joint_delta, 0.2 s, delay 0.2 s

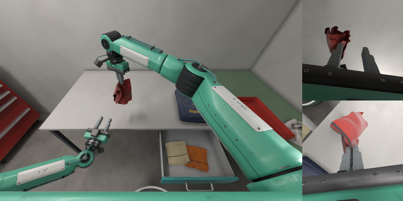R joints 91 -12 -76 50 82 -101 93, 648 170 1105, -1 1 -100, 51 86 0, 3. L joints 16 64 -66 125 -70 -57 110, 506 263 942, 98 -18 9, 17 98 9, 41. Torso joints 677. Base. Head 0 45. Camera 136 3 1471, 70 0 -71, 0 -100 0

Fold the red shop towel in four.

R507518521539499475683497 L509522503484406531562500 B500500500 E500500
